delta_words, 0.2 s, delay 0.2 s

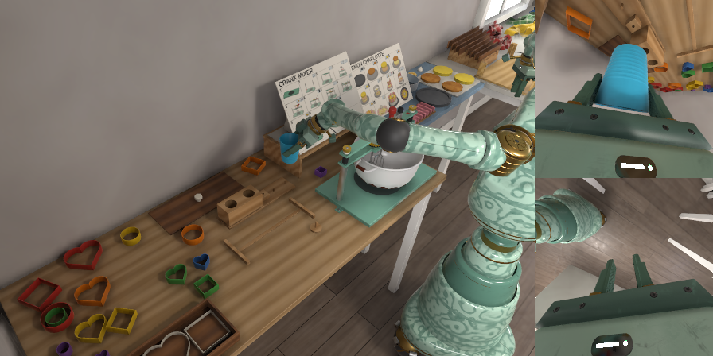R 1004 824 1511, -1 100 -1, 5 1 100, 31. L 74 868 1193, -70 71 8, -13 -1 -99, 73. Base. Camera 1943, 0 65 76, 100 0 0

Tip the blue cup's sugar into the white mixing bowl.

R right 0 L left 35 down 82 near 6 tipaway 1 cw 1 close 6 B500500500
